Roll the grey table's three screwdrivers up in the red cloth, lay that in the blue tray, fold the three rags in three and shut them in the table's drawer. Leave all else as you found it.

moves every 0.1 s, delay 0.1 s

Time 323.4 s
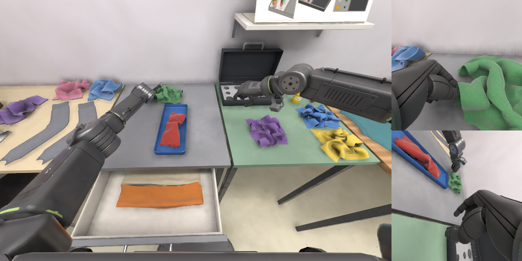C549 R544586362500594534413483545018t513518604i513560605m505536562r491534555l482533550e612542281 L440618415526586545571514431000t514464605i514454606m505463557r492467552l482467547e430575305 E500549

L499494497m500500498r500500498l500499498
L498491496m500500498r500500498
L498489496500500500500m500500498r500499498l500499498
L497488495
L498488495m500499498
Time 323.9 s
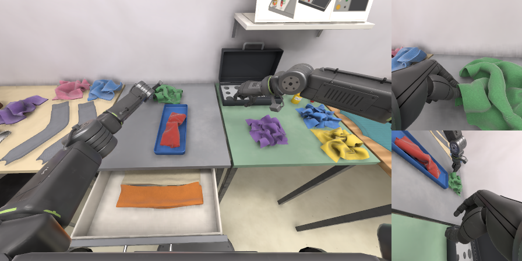C549 R544586362500594534413483545018t513518604i513560605m505536562r491534555l482533550e612542280 L439615415526586544571514431000t514465605i514454606m505463554r492466549l482466544e428575305 E500549

L498488496r500499499l500499499
L498489496
L498489496
L498490496r499499499
hold
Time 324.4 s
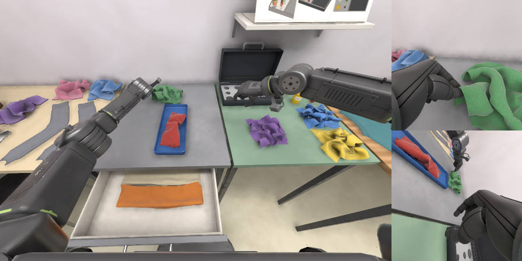C549 R544586362500594534413483545018t513518604i513560605m505536562r491534555l482533550e612542280 L438611413526586544571514431000t513465606i514454606m505462552r492465548l482465543e424574304 E500549

hold
Lr500499500
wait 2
L500492498502503501500
L501484497503506503500
L502477496505508504500
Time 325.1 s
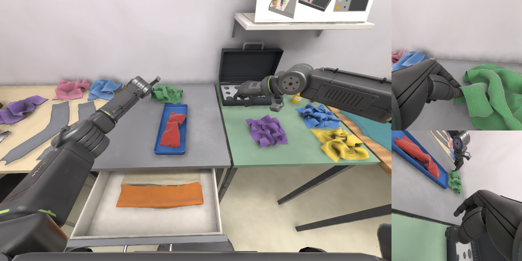C549 R544586362500594534413483545018t513518604i513560605m505536562r491534555l482533550e612542280 L438609413526586545570515430000t514465606i514454606m505462552r491464547l482465543e423574304 E500549

L503474496505509504500
L505473496505510504500e486492497
L506472496506511504500e485490497
L508471496506512505500
L509470496506512505500
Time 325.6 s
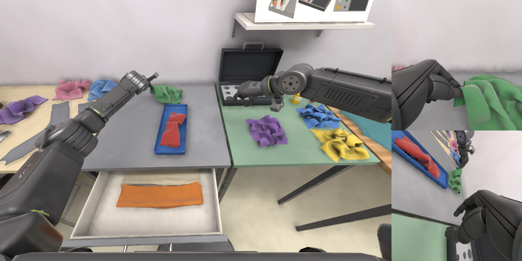C549 R544586362500594534413483545018t513518604i513560605m505536562r491534555l482533550e612542280 L440599412527584547559524423000t514464605i514454606m505462552r491464547l482465543e417571302 E500549

L510468496506512505500
L512466496506512505500
L515464496507512505500
L519462496507513505500
L524460496507513505500
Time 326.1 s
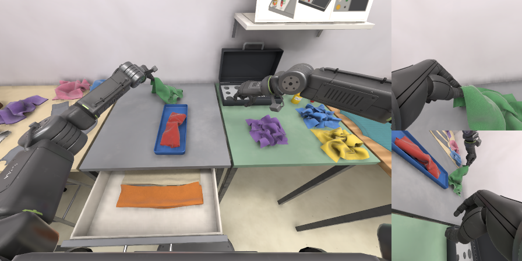C549 R544586362500594534413483545018t513518604i513560605m505536562r491534555l482533550e612542280 L445586411529582550543535417000t514464606i514454606m505462552r491464547l482465543e412567301 E500549

L527459496507513505500
L530458496507513505500
L532460496507514506500e507483506
L534461495507514506500e509481508
L536462495508514506500e510482507
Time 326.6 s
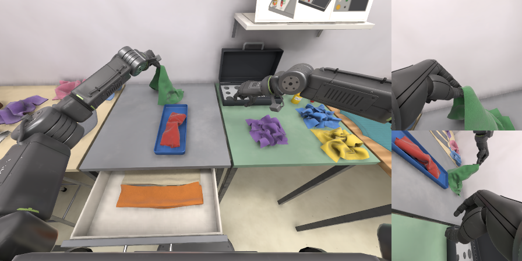C549 R544586362500594534413483545018t513518604i513560605m505536562r491534555l482533550e612542280 L457570410532579552524546414000t514464605i514454606m505462552r491464547l482465543e412562302 E500549

L537465495507513505500e512485506
L539466495507513505500e515486507
L542468494507513505500e517484508
L545469494507513505500
L547470493507513505500
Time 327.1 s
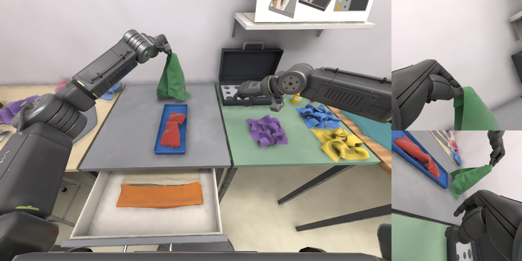C549 R544586362500594534413483545018t513518604i513560605m505536562r491534555l482533550e612542280 L473555409535577553505555417000t514464605i514454606m505462552r491464547l482465543e417555305 E500549

L547472492507513505500
L544475491507512505500
L540478491507512505500
L533483490506511505500
L527486488505510504500
